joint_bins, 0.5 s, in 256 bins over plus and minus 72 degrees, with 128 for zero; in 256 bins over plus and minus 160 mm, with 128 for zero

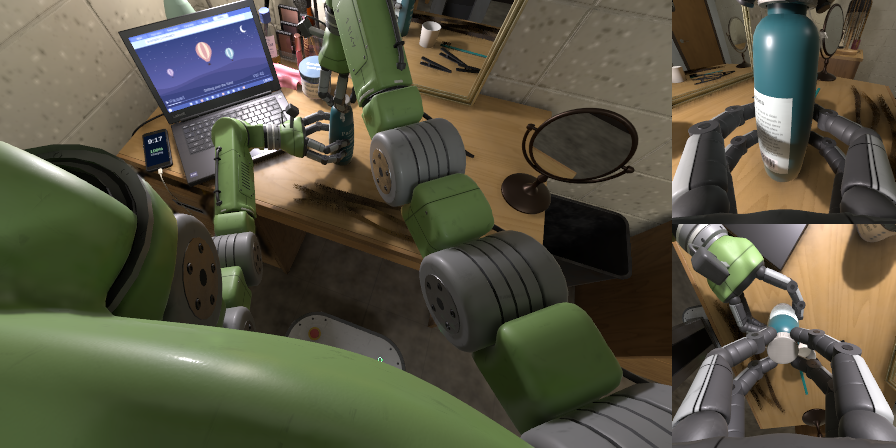R joints -38 70 6 42 104 166 151, 565 185 193, 0 0 -100, 99 -15 0, 14, tips 19 -15 145, 18 15 145, -18 15 144, -18 -15 145. L joints 29 -16 64 45 115 -110 39, 562 186 80, 49 -85 -18, -87 -50 1, 50, tips 19 33 146, 18 -33 146, -18 -35 146, -18 35 146. Torso joints 569. Camera 91 24 634, 40 15 -90, 35 -94 0

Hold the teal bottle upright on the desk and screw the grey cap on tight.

128 128 128 128 128 128 128 70 128 121 130 128 134 129 128 133 129 128 121 129 128 128 128 128 128 128 128 72 128 128 128 128 128 128 128 128 128 128 128 128 128
